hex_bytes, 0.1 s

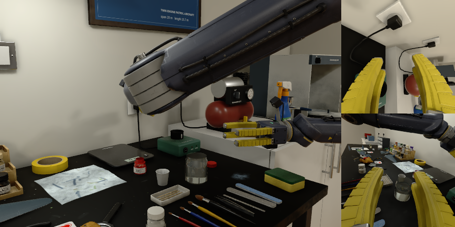R 175 206 799, -98 0 -22, -22 0 98, 62. L -71 158 1096, 5 37 93, 31 -89 34, 60. Camera 1104, 0 18 98, 100 0 0

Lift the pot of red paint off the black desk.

8008017FF7FF8008007217447427D39037149217C3
